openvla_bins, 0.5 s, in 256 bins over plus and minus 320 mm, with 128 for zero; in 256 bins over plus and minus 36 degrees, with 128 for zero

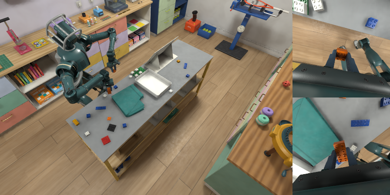R -339 -68 1483, 0 60 80, -97 20 -15, 30. L -344 -289 1729, 0 61 80, -67 59 -45, 30. Base. Camera 2114, 1 -60 -80

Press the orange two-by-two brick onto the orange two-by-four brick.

128 128 128 128 128 128 50 128 128 128 128 128 128 50 150 155 154
